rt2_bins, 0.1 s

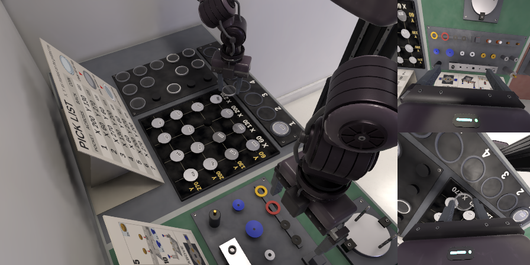R 246 -197 60, 0 0 -100, -71 71 0, 45. L 417 286 236, 0 0 -100, 0 100 0, 110. Base. Camera 658 396 742, -28 -55 -79, -88 47 -2

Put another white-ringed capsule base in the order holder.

0 119 142 128 128 128 128 164 128 128 128 128 128 128 0 128 128 128
